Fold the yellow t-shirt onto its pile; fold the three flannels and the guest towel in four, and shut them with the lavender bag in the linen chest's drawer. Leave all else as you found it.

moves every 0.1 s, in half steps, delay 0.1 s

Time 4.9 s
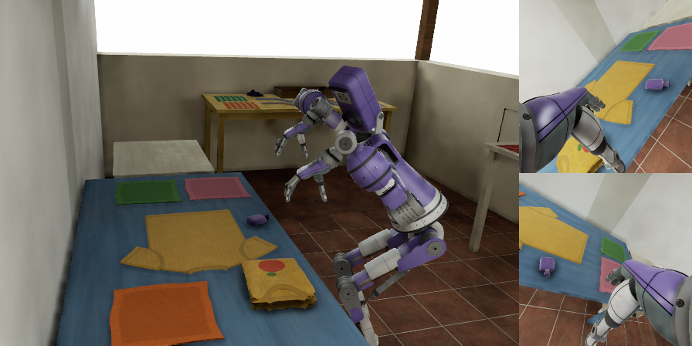C519 R540637708500600500400500507096t515488623i521606624m504606625r487607622e559595781 L544641602500600500600500493096t515512623i521394624m504394625r487393622e621643589

hold
R500494500 L500494500
R502482501e495498497 L500482500e492494502
R503466499e493488496 L502466501e487482501
R501454498e498476496 L502452501e487468501
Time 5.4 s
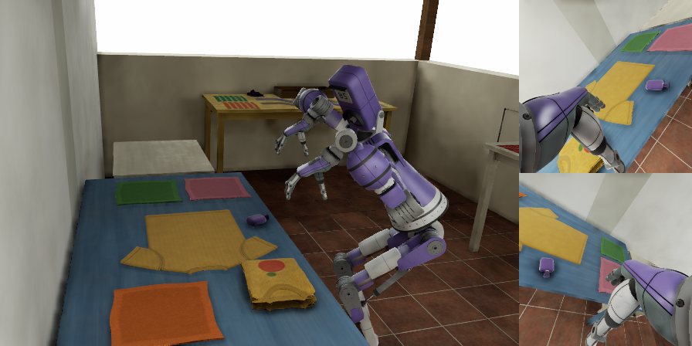C519 R541633708500600500400500507096t515488623i521606624m504606625r487607622e559593781 L544637603500600500600500493096t515512623i521394624m504394625r487393622e619641589

R500444500e502470497 L500446500500500500500e486460500
R500450500e502470497 L500450500e488462499
R500458500e501470498 L500458500e494466501
R500462500e503468499 L500460500e497466501
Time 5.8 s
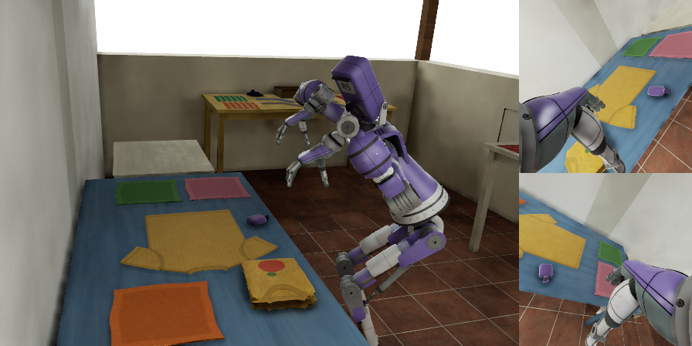C519 R541624708500600500400500507096t515488623i521606624m504606625r487607622e559588780 L544627603500600500600500493096t515512623i521394624m504394625r487393622e617634589

R500458500e503466499 L498460499e497464501
R500460500e503466499 L498460499e494464501
R498460499e503466499 L500460500e494464501
R497472501e500474500 L500470500e496472502
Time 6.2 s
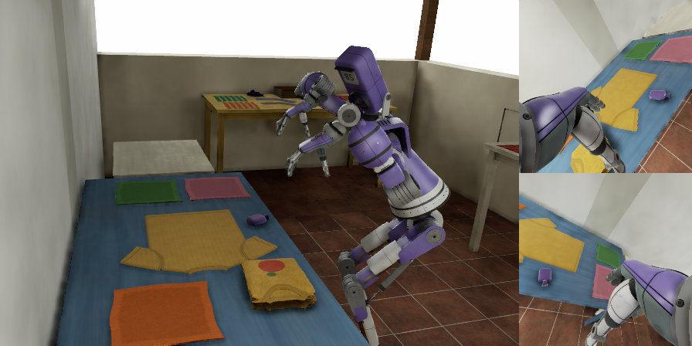C519 R540614708500600500400500507096t515488623i521606624m504606625r487607622e560580780 L544618602500600500600500493096t515512623i521394624m504394625r487393622e616625589

Re497488501 Le496488502
L497498501
hold
hold
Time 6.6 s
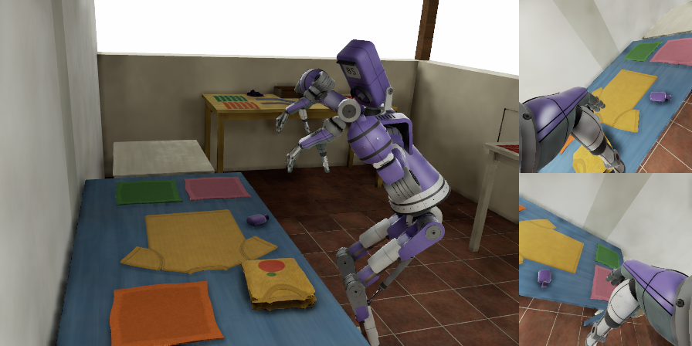C519 R540612708500600500400500507096t515488623i521606624m504606625r487607622e560578780 L543616603500600500600500493096t515512623i521394624m504394625r487393622e615623590

hold
hold
B503503503
B509508510
B516515518
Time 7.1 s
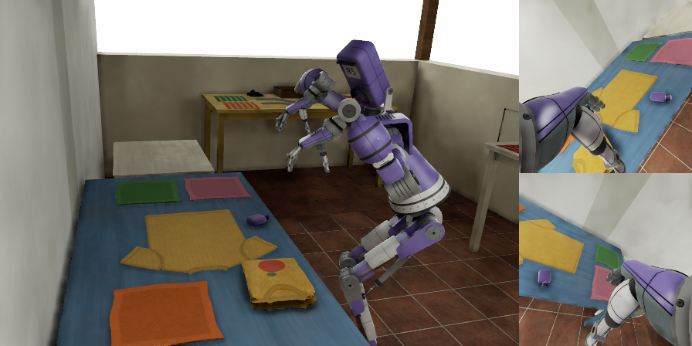C519 R540612707500600500400500507096t515488623i521606624m504606625r487607622e557578778 L544616602499600500600500493096t515512623i521394624m504394625r487393622e615623588

B523521526
L498502496 B530527533
B534531537
B537535541
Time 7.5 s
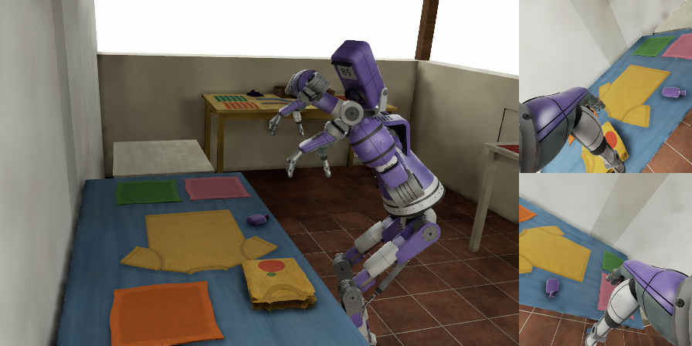C519 R530612689500600500400500499096t515488623i521606624m504606625r487607622e540578760 L542616585500600500600500501096t515512623i521394624m504394625r487393622e614623576

B539537544
B540537544
B539537543
B537535541
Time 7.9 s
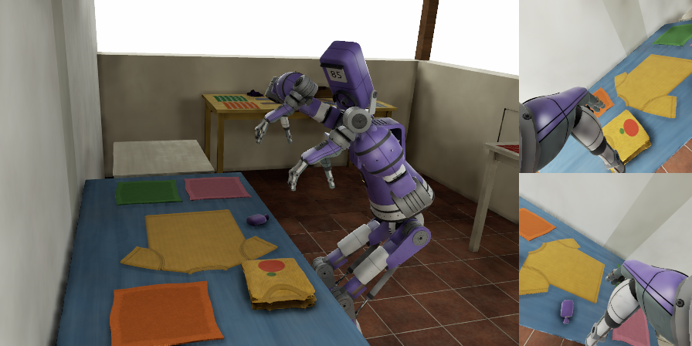C519 R516612660500600500401500486096t515488623i521606624m504606625r487607622e517578731 L542616558500600500599500514096t515512623i521394624m504394625r487393622e615623558

B532530537
B527525531
B521520525
B514513516
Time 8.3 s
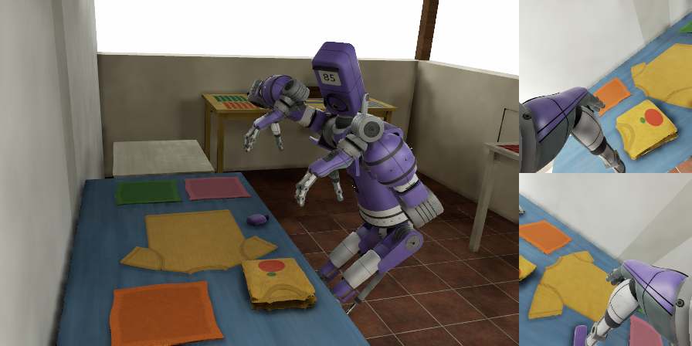C519 R508612635500600500403500476096t515488623i521606624m504606625r487607622e503578708 L545616536500600500597500524096t515512623i521394624m504394625r487393622e617623546

B507507508
hold
hold
hold
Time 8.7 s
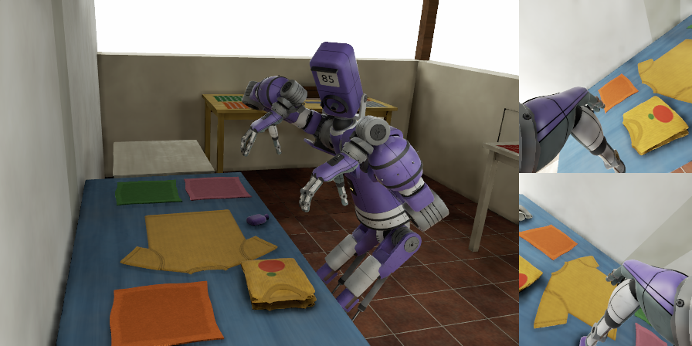C519 R507612630500600500404500474096t515488623i521606624m504606625r487607622e502578704 L546616532500600500596500526096t515512623i521394624m504394625r487393622e618623544

hold
hold
hold
hold
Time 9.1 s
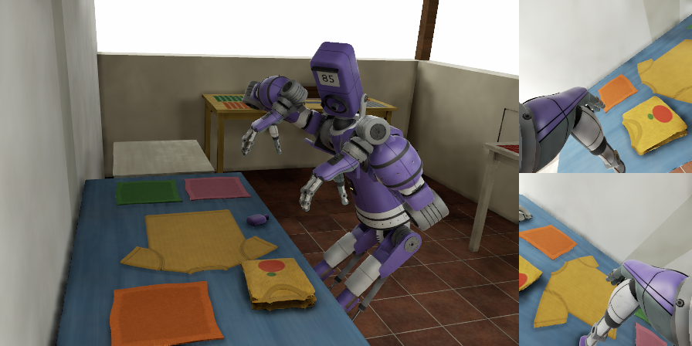C519 R507612630500600500404500474096t515488623i521606624m504606625r487607622e502578705 L546616532500600500596500526096t515512623i521394624m504394625r487393622e618623544

R496506507t500504501i500497501m500496500r500496500 L495504511t500497501i500503501m500504500r500504500
R488512514t500509501i500491501m500491500r500491500e501494524 L489510524t500491501i500509501m500509500r500510500
R481518526t500510501i500489501m500488500r500488500e502490540 L482516541t500488501i500511501m500512500r500512500
R476522532t500513500i500488500m500488500r500488500e504488548 L477518552t500489500i500512500m500512500r500512500
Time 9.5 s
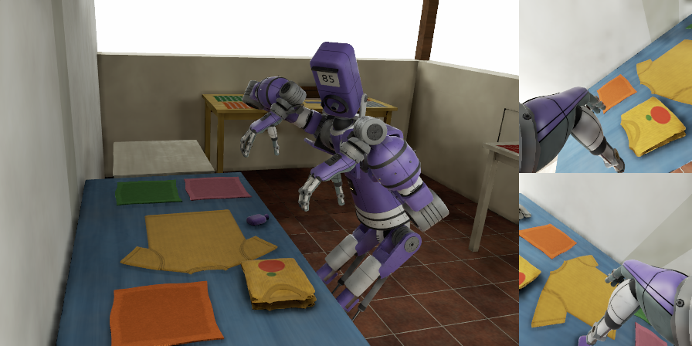C519 R505614633500600500404500474086t515496624i521597626m504598625r488598622e502577709 L544618537500600500596500526086t515504625i521403626m504402625r487402622e618624544

R473530537t500512500i500489500m500488500r500488500e502496552 L475524560t500489500i500511500m500512500r500512500
R469534539t500512500i500489500m500488500r500488500e498508554 L471530565t500488500i500511500m500512500r500512500
R469538539t500513500i500489500m500488500r500488500 L471532565t500487500i500511500m500512500r500512500
R469540539t500512500i500489500m500488500r500488500 L471534565t500488500i500511500m500512500r500512500
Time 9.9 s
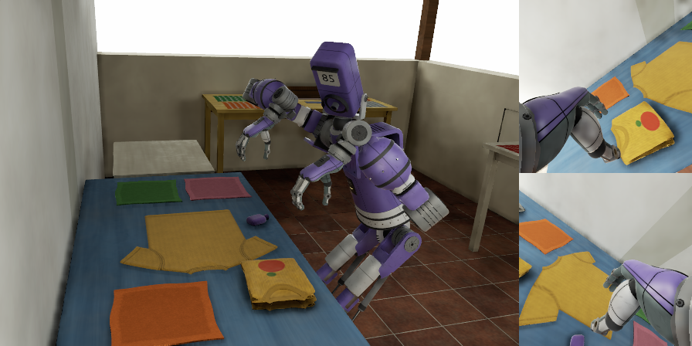C519 R499622641500600500404500474057t515511624i521583626m504583625r488583622e501579720 L538624550500600499596500526057t515489624i521417626m504417625r488417622e617623544

R473540537500502500500t500506500i500493500m500493500r500494500 L471534562t500490500i500510500m500510500r500506500
R473540537t501510499i500494499m500497499r500495500 L473536562t500491499i500506499m500503499r500505500
R474542536t500499500i500498500m500498500r500498500 L475538560t500501500i500502500m500501500r500502500
R473542533t500503500i500497500m500497500r500497500 L474538557t500499500i500502500m500502500r500503500
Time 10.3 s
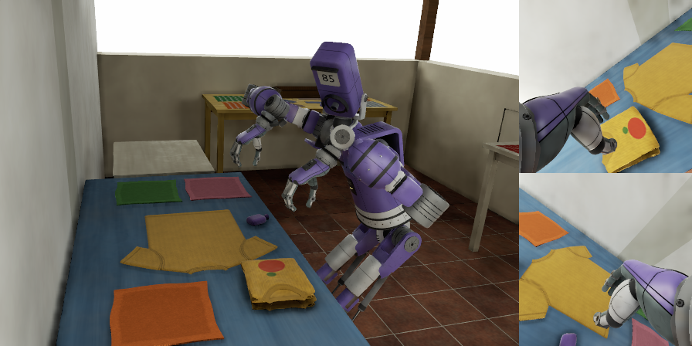C519 R493630649500600500403500474039t516521624i521574625m504575625r488575622e501586729 L532632563500600499596500526038t515479624i521427625m504425625r488425622e616619543

R473544533t500512498i500492499m500495500 L474540557t501487497i500509498m500505499
R473546533t500501500i500498500m500499500 L474542557t500499500i500501500m500501500
R476546532t500509498i500494499m500497499 L475542556t500492499i500504500m500503500
R477546531t499494501i500503501m500501500 L476542551t499506501i500496501m500499501
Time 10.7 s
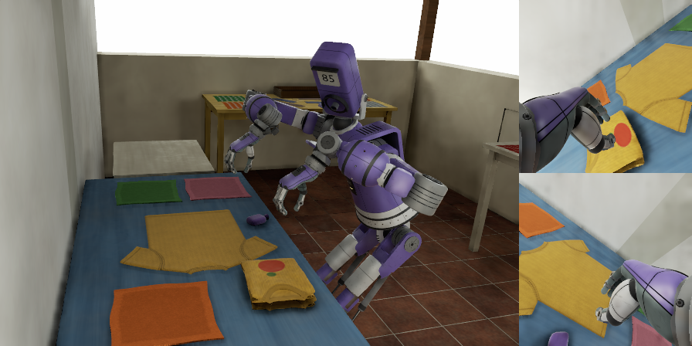C519 R488640656500600500403500474030t515525624i521570625m504572625r488573622e501593738 L527641575500600499596500526030t515475624i521430625m504428625r488427622e613608541

R476548529 L480536542503502499500t500504501
R478546526t500494501 L489520524
R486530517 L496506507
hold
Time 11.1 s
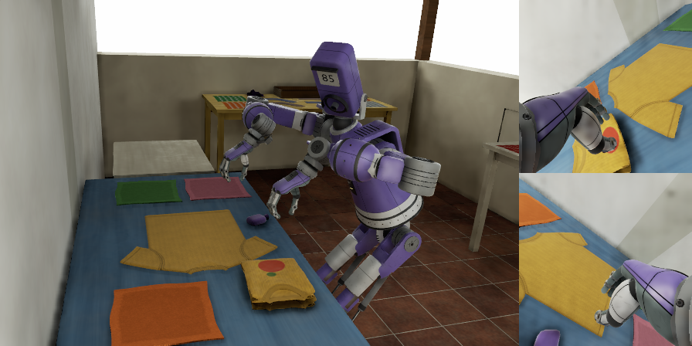C519 R484649661500600500403500474036t515521624i521572626m504573625r488573622e502599743 L524645581500600500597499525035t515478624i521428625m504428625r488427622e609599541

hold
hold
R497504505 L492506509498500499500
R493510510 L483514518499500497500
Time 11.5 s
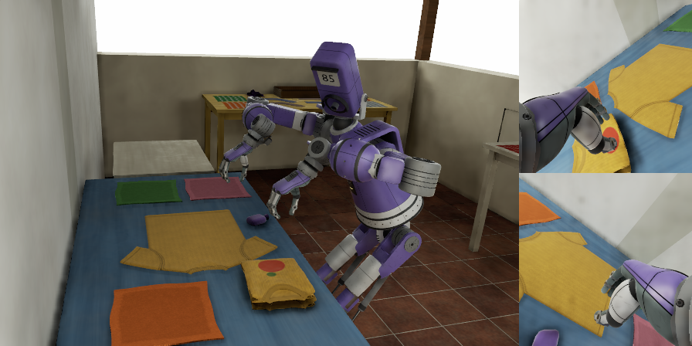C519 R484649661500600500403500474036t515521624i521572626m504573625r488573622e503599744 L524646582501600500597499525036t515479624i521428625m504428625r488427622e608597542

R488520514 L476524529501500496500e450438507
R484526516 L471532536e433438513
R484534521 L468540541501500496500e420444516
R483538522 L467544546
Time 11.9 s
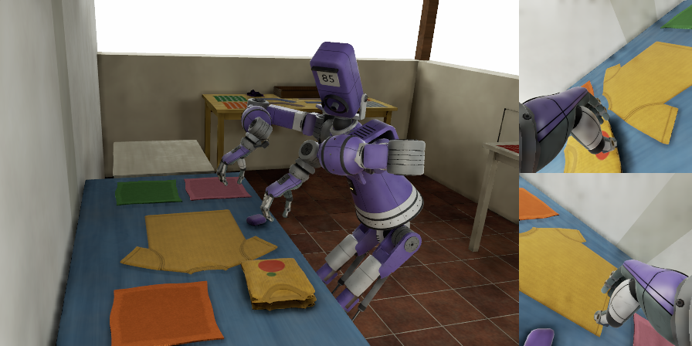C519 R481654665500600500403500474036t515521624i521572626m504573625r488573622e504602747 L518652589504600500597496525036t515479624i521428625m504428625r488427622e594584544

R483544522 L472550546
R482546519 L477552545
R483548518 L482554541
R486552517 L486556539
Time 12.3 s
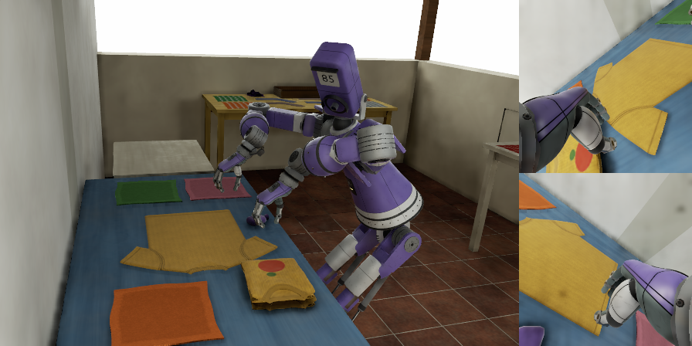C519 R477662669500600500403500474036t515521624i521572626m504573625r488573622e505606750 L513662597505600500597495525036t515479624i521428625m504428625r488427622e580580548

R487554516 L493558536
R487558516 L496562536501500503500
R489558512 L500558529499500504500
R492556512 L504556527498500506500
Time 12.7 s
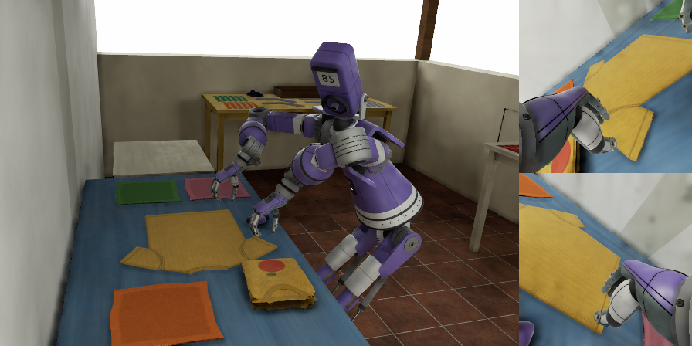C519 R475676672500600500403500474036t515521624i521572626m504573625r488573622e507613753 L512676606503600500597497525036t515479624i521428625m504428625r488427622e561587553

R494546508 L506544521498500506500e468554505
R495532504 L504530512499500504500e489554495
R497518501 L504518505
hold
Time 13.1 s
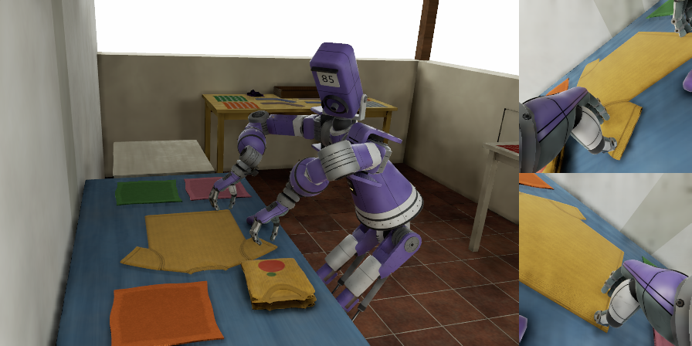C519 R474683673500600500403500474036t515521624i521572626m504573625r488573622e507617753 L513683609500600500597500525036t515479624i521428625m504428625r488427622e557595554

hold
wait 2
R500502500 L500502500
R502506501 L500504500
R502508501 L500506500
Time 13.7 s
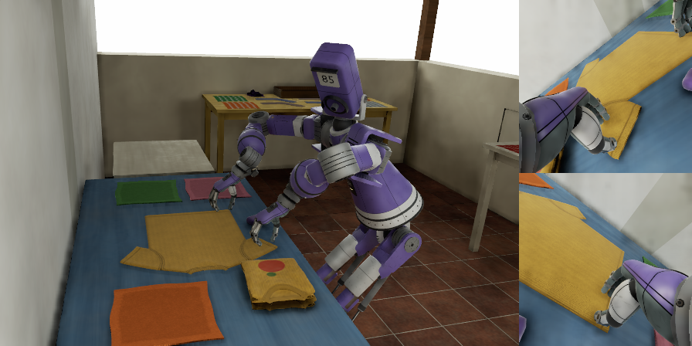C519 R474684674500600500403500474036t515521624i521572626m504573625r488573622e507617753 L513684609500600500597500525036t515479624i521428625m504428625r488427622e557596554

R500508500 L500506500
R500508500 L500506500
R500508500 L500506500
R500506500 L500506500
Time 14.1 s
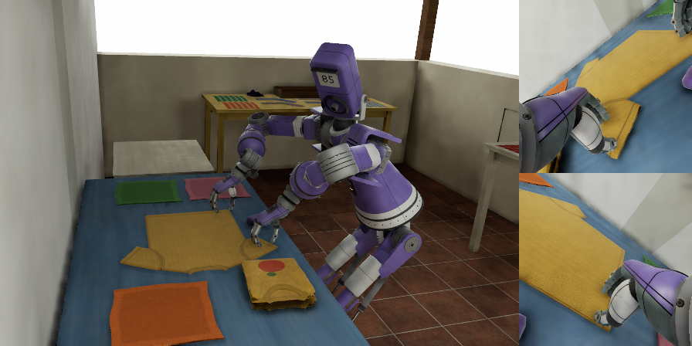C519 R474685674500600500403500475036t515521624i521572626m504573625r488573622e507618753 L513685609500600500597500525036t515479624i521428625m504428625r488427622e556597554

R500506500 L500506500
R500506500 L500506500
R500506500 L500508500
R500506500 L500508500
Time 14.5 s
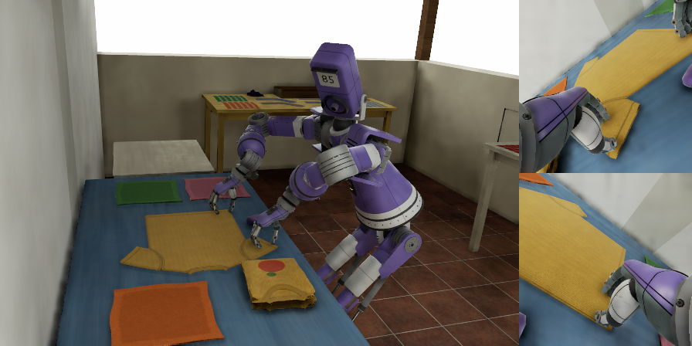C519 R474687674500600500403500474036t515521624i521572626m504573625r488573622e507619753 L513686609500600500597500525036t515479624i521428625m504428625r488427622e556598554

R501508498 L500506500
R501508498 L500504500
R500506500t500502500i500498499m500498500r500498500 L500506500t500498500i500502500m500502500r500502500
R497508501t500507499i500495499m500499500r500494500 L498506499t500493499i500503500r500506500
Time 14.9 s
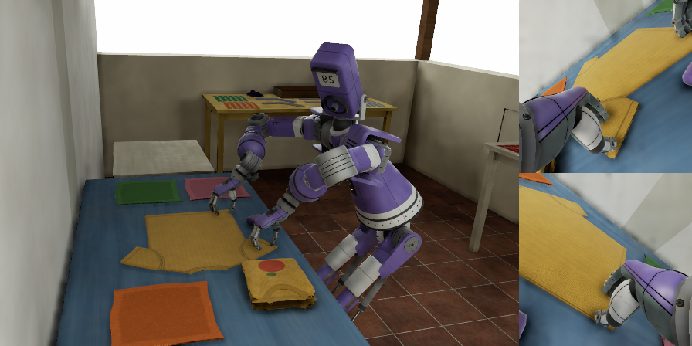C519 R474688673500600500403500474035t515521624i521572625m504572625r488573622e507620753 L513688609500600500597500525035t515478624i521428625m504428625r488427622e555599554

Rt501520496i500488498m500495499r500494500 L497506498t501481495i500510498m500506498r500506500
R497506501t503533489i499481495m500492498 L497506498t503467488i499518495m500510497r500505500
R496506499t505539481i499476491m500488496r500497500 L496506499t505462482i499523492m500513496r500503500
R496506499t504527486i499481493m500489497r500495500 L496504499t504473486i499518493m500511497r500504500
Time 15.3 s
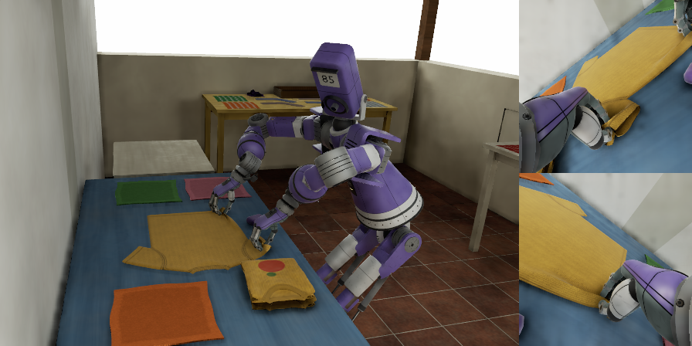C519 R473688673500600500403500474001t516545618i520559623m504564623r488566622e507620752 L512689609500600500597500525000t517454618i520440623m504438622r488434622e555599554

Rt503518491i500485495r500495500 Lt503481490r500504500
R496506499t502516493m500496500r500495500 L497504498t502484493i500515496m500503500r500505500
Rt502514493i500485495r500496500 L495506497t502486494i501514496r500504500
R496506499t501512495i500487496m500497500r500496500 L495506497t502487495m500503500r500504500
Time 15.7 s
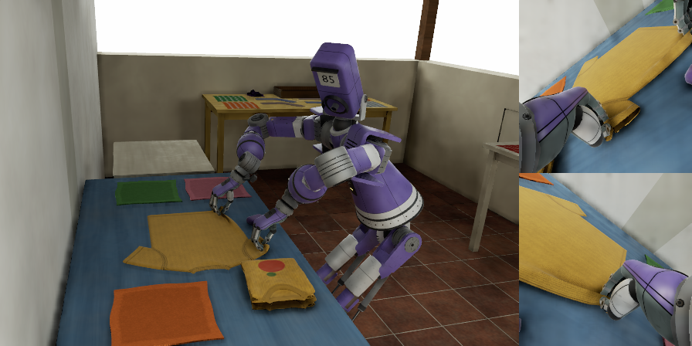C519 R472688673499600500403499474000t517546619i521559624m504559622r488560622e507620752 L511688609500600500597500525000t517453619i521440624m504443622r488439622e555599554

R496508499r500496500 L494506498t501488495i500513496r500504500
R493508500i500487496m500497500 Lt501489496i499512496
R494508498t501517493i499484495m500496499 L494506498t501485493i499515495m500503499r500502500
R496508499t503526486i498479491m501493497r500499500 L494506498t502479489i498519493m501506499r500502500
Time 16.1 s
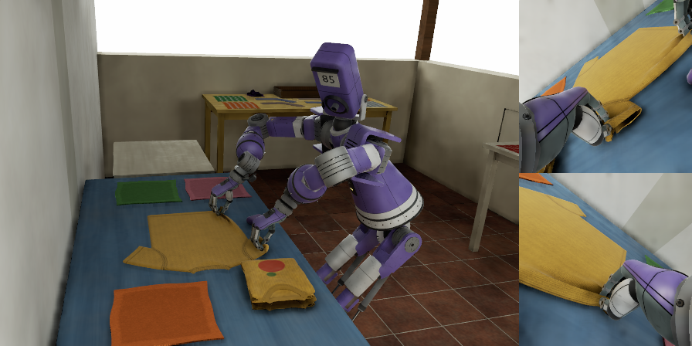C519 R471688673499600500403499474000t517544620i521557624m504557623r488556622e507620752 L510688608500600500597500525000t517454620i521441624m504444622r488443622e555599554

R496508499t503529484i498477490m501492497r500498500 L494506498t503475486i498521491m501507498
R496508499t504530482i496476489m501491497r500497500 L495506497t504472483i499523490m501508497
R496506499i493479490 L496506495t506470482i501525489m500508496r500502500
R494508501t505530481i495476488m500490496r500498500 L496506495
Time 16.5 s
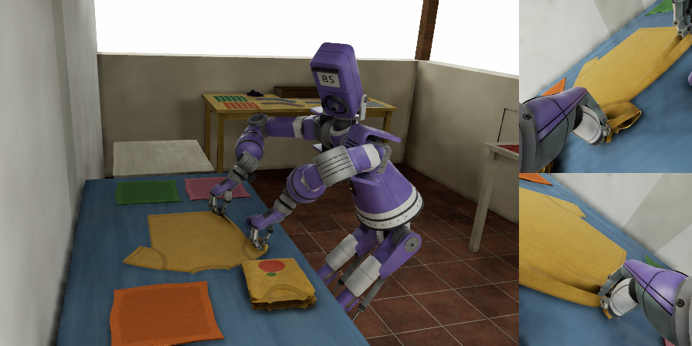C519 R470688672500600500403499474000t515547620i523556625m505556624r488554622e507620751 L510688608500600500597500525000t516454620i518441625m504446623r488445622e555599554

R494508501m500489496r500498500 L494506498t505470481m501509496
Rt506531481 L496506499t503470481i499527488r500502500
Ri497475487m501489495
R499506502t506531480i497474487r500499500 Lm500507497
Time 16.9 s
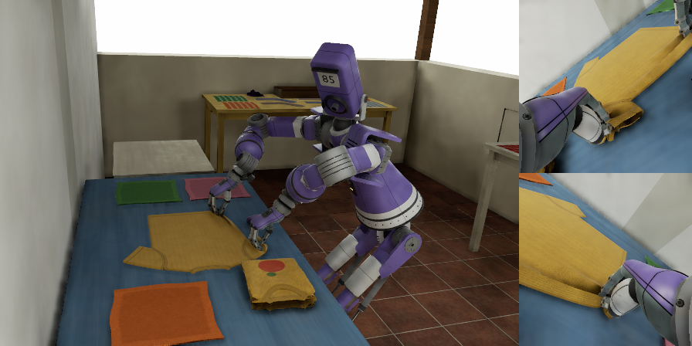C519 R470688672500600500403499474000t514547620i522556625m504556624r488552622e506620751 L509688608500600500597500525000t518453620i521440625m505448622r488447622e555599554

Rt506531480r500499500 L500504500t503469480
Li498527487m500507496
R499508502t507532480m501488495r500499500 L498506499t503468480
Lm500508496
Rm501488494
Ri497473486r500499500 Lr500501500
Rm501487494 Li497528487
L500506500
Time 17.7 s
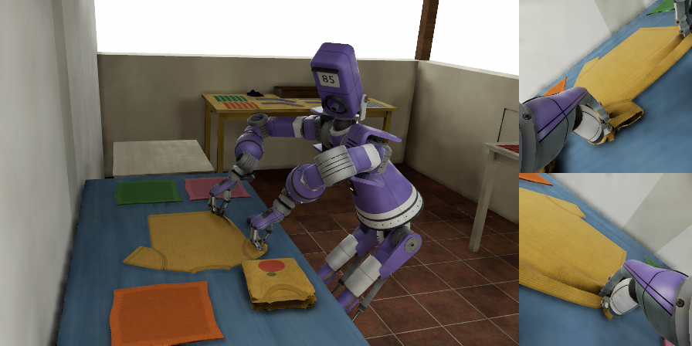C519 R470688672500600500403499474000t514547621i522556626m503556625r488550622e506620751 L509688608500600500597500525000t519453621i522440626m504450622r488449622e555599554

Rt507533479 Lt503468479
Li497529487r500501500
Ri497472486
hold
Lt503467479i498529486m501507497
Rr500499500
hold
Li498530486
hold
Lr500501500
R498508503 L498504499t503467478
R498506503 L497496498
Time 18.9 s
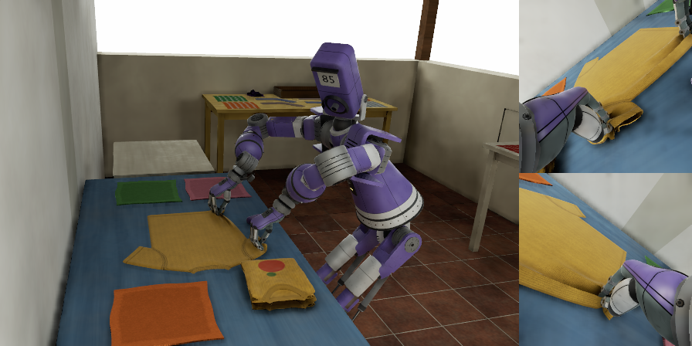C519 R470688672499600500403499474000t514547621i522556626m502555625r488549622e506620751 L509688608499600500597501525000t519453621i521440626m505450623r488450622e555599554

R498502503 L492486497
R498496503502500497500 L488472497
R496492502t507534478 L483460496
R497486501501502496500 L477454494
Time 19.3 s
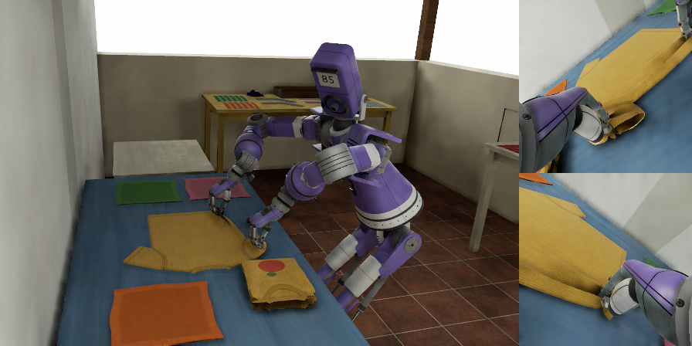C519 R470687673501600500403501474000t514547621i522556626m502555625r488549622e506619751 L507684607500600500597500525000t519453621i521440626m505450623r488450622e556594554

R496484499502502494500 L474456492
R496484499502500494500 L471460493501500498500
R493486500502500494500 L469464492
R493486500502500494500 L467468492
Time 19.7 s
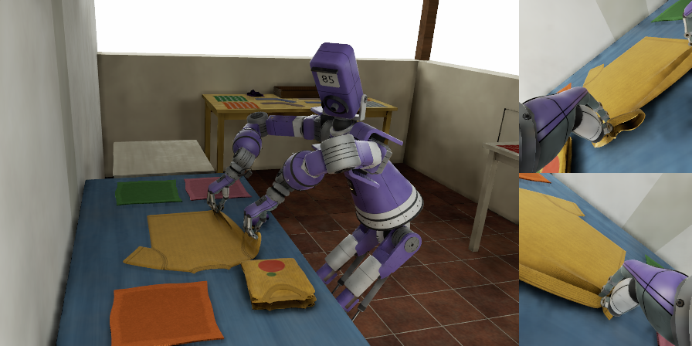C519 R469684673505600501403505475000t514547621i522556626m502555625r488549622e506617751 L502675606501600500597499525000t519453621i521440626m505450623r488450622e558588555

R491488499503500492500 L463470490499500497500
R488488499503500492500 L459472490
R487488498504500491500 L456474487e495496504
R485486497502500489500 L451478487501500498500e493508500
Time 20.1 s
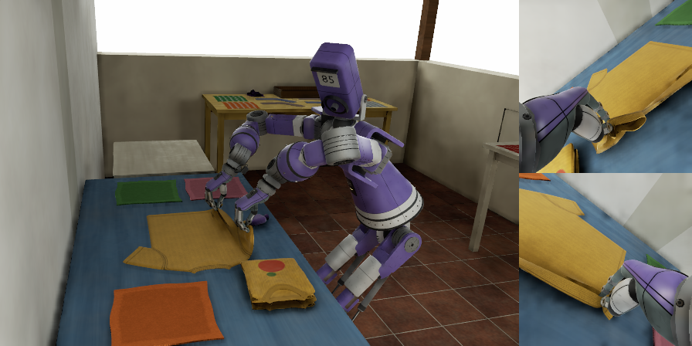C519 R467682673510600503404510475000t514547621i522556626m502555625r488549622e505615750 L495669604502600500597498525000t519453621i521440626m505450623r488450622e558584557

R483490496503500488500 L451482484e489504505
R482494495503500488500 L451486487501500498500e486500510
R482496495502500489500 L451490487501500498500e483514508
R483496496504500491500 L453498488e483522503
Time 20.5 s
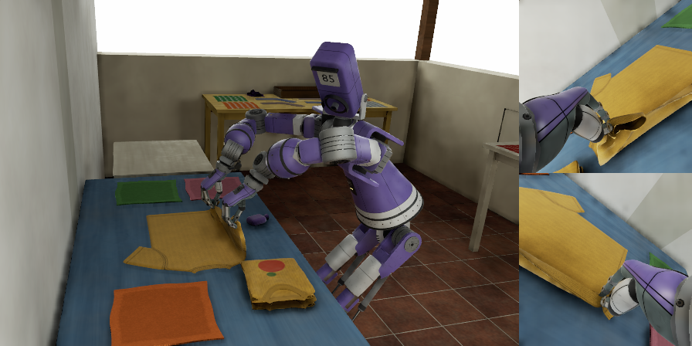C519 R464679672519598505405520475000t514547621i522556626m502556625r488549622e503613746 L483665601504600501597496525000t519453621i521440626m505450623r488450622e555586558

R482500495504500491500 L452506485e478524507
R480504494502500489500 L454516486501500498500e474532509
R480506494502500489500 L456522487499500497500e474536509
R481506497502500489500 L456528487
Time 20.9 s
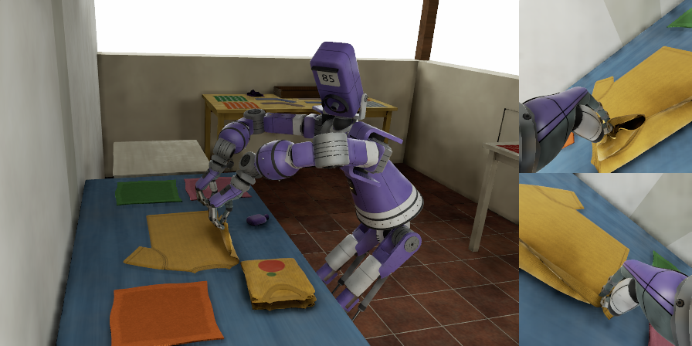C519 R461679671525597507407526476000t514547621i522556626m502556625r488549622e501612742 L474666599505600501597495525000t519453621i521440626m505450623r488450622e551590559

R480506494503500492500 L456528487500500500500
R482508495504500491500 L458530487
R483508496502500489500 L462532489501500498500
R485510497501500491500e498504489 L463532490e479542513
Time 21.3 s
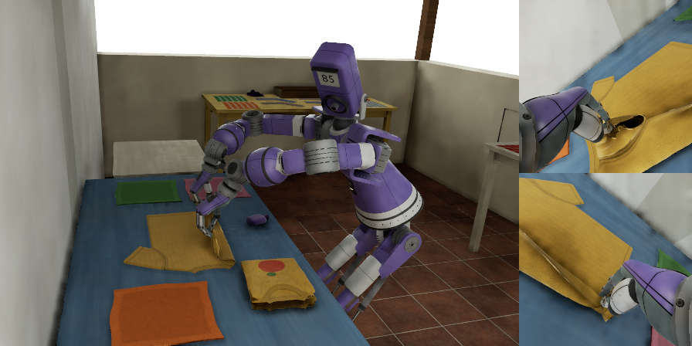C519 R456681670533594509409535476000t514548621i522556626m502556625r488549622e499614736 L464673596507600502596493525000t519453621i521440626m505450623r488450622e544597564

R486512496503500492500e494502477 L465534491e484566506
R488512497503500492500i497471485 L469536492500500500500e492582502
R489510495503500492500 L477532492500500500500e496584502
R493514500 L486528493e501572503
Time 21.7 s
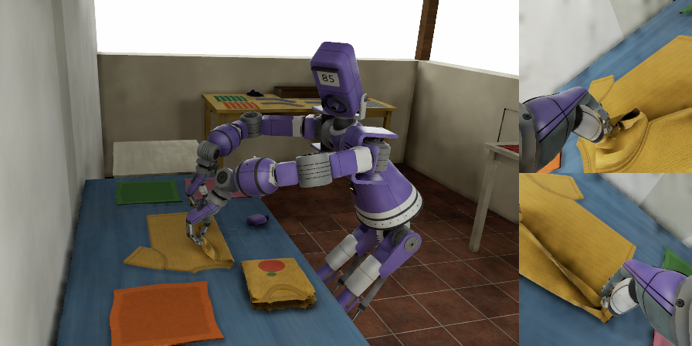C519 R454682669538592510411540477000t514548621i522556626m502556625r488549622e498614733 L458679595508600502596492525000t519453621i521440626m505450623r488450622e542607565

R496506499501500498500m503487493 L492516494e504544501
R497504501501500498500 Le502524501
L500504500500500500500
hold
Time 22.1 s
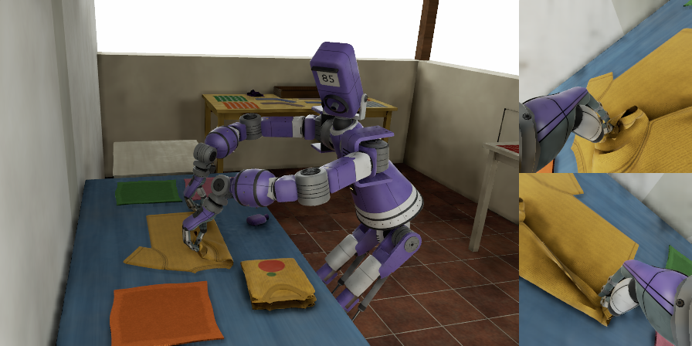C519 R453684669541590511413543477000t515548621i522556626m505556626r488549622e497615730 L456683594508600502596492525000t519453621i521440626m505450623r488450622e542619565

hold
Rm499485492
hold
hold
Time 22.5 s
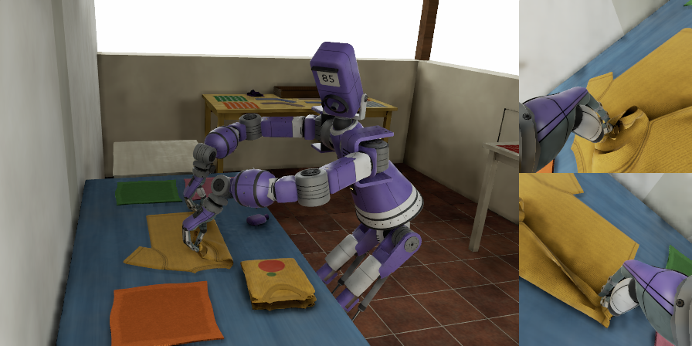C519 R453684669541590511413543477000t514548621i522556626m504557626r488549622e497615730 L456683594508600502596492525000t519453621i521440626m505450623r488450622e542619565

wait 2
Rt507531480i497473486m502487493 Lt503469480i498529486m500507496
Rt505519490i498481491m502491495r500503500 Lt500481490i498521491m500502498r500497500
Rt502496500i499497497m501501498r500508500 L497500501499500502500t497503500i499506497m500493501r500491500
Rt501489503i498501499m501501499r500508500 L496500502498500506500t497511503i500503499m500492503r500492500
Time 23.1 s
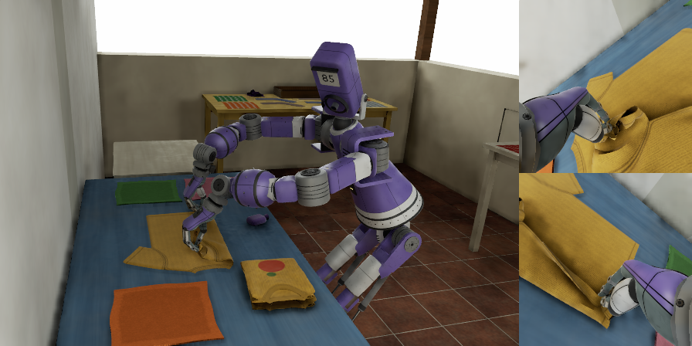C519 R453684669541590511413543477000t515547621i524556626m504557626r488552622e497615730 L456683594508600502596492525000t518452621i519439626m504450622r488447622e542619565

R498498499499500502500t500482504i498507500m500506500r500508499 L496500502497500508500t496519504i502498499m500486504r500491500e502492497
R496498499i498504500m500503501r500505500 L497500501499500509500i501499499m500492502r500496500e503486495
R494498498498500503500t500489501i499508500m500507500r500509500 L496498499498500511500t499512501i501493500m500492500r500492500
Rt500498500i499501500m500501500r500504500 L496498499497500512500t500501500i500498501m500499500r500497500e503492495
